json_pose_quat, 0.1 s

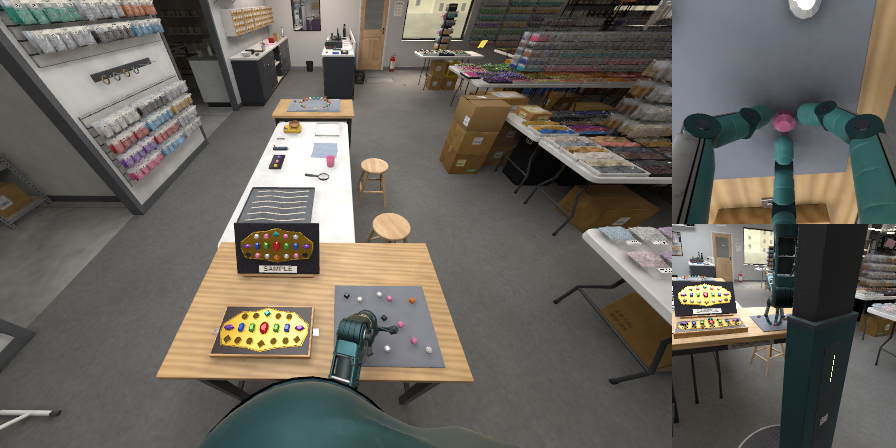R 321 -188 20, 0 0 -100, -58 82 0, 28, tips 0 -21 153, 20 11 153, -20 11 153. Base. Head -19 45. Camera 107 -27 833, 67 -23 -71, -33 -94 0
{"arm": {"position": [0.321, -0.188, 0.020], "rotation": [0.001, 0.302, -0.953, -0.002], "gripper": 0.028, "thumb": [0.000, -0.021, 0.153], "index": [0.020, 0.011, 0.153], "middle": [-0.020, 0.011, 0.153]}, "base": [0.000, 0.000, 0.000], "head": [-0.339, 0.786]}

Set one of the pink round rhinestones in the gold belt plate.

{"arm": {"position": [0.321, -0.188, 0.015], "rotation": [0.000, 0.302, -0.953, -0.001], "gripper": 0.021, "thumb": [0.000, -0.017, 0.151], "index": [0.015, 0.008, 0.151], "middle": [-0.015, 0.008, 0.151]}}
